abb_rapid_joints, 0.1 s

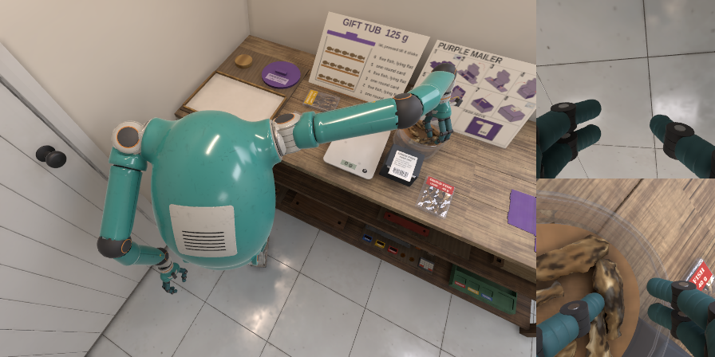R joints 97 123 -94 67 -84 87 -52, 227 -792 854, -37 -23 -90, -86 -27 42, 35, tips 0 -26 146, 12 25 147, -12 26 147. L joints -33 13 -17 79 -164 30 -39, -250 251 340, -30 -11 -95, 77 -61 -17, 39, tips 0 29 146, 12 -28 146, -12 -28 146. Torso joints 324. Base. Camera -454 -212 1678, 51 4 -86, 4 -100 -3
T_ROB_R: MoveAbsJ [97.2,122.5,-94.5,67.1,-84.1,87.0,-52.2], vmax, fine, tool0;
T_ROB_R: g_MoveTo 34.6;
T_ROB_R: Set_thumb [0.0,-26.3,145.6];
T_ROB_R: Set_index [11.5,25.3,146.8];
T_ROB_R: Set_middle [-11.5,25.7,146.6];
T_ROB_L: MoveAbsJ [-33.4,13.5,-16.8,78.9,-163.7,30.0,-39.1], vmax, fine, tool0;
T_ROB_L: g_MoveTo 39.4;
T_ROB_L: Set_thumb [0.0,28.7,145.8];
T_ROB_L: Set_index [11.5,-27.8,146.3];
T_ROB_L: Set_middle [-11.5,-27.8,146.3];
Set_torso [324.1];
Set_base [0.0,0.0,0.0];

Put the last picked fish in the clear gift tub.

T_ROB_R: MoveAbsJ [97.3,123.2,-87.7,67.4,-86.6,93.4,-51.5], vmax, fine, tool0;
T_ROB_R: g_MoveTo 35.0;
T_ROB_R: Set_thumb [0.0,-26.4,145.6];
T_ROB_R: Set_index [11.5,25.8,147.0];
T_ROB_R: Set_middle [-11.5,25.2,146.7];
T_ROB_L: g_MoveTo 39.9;
T_ROB_L: Set_thumb [0.0,28.4,145.4];
T_ROB_L: Set_index [11.5,-28.1,146.4];
T_ROB_L: Set_middle [-11.5,-28.1,146.4];
Set_base [0.0,-0.1,0.0];
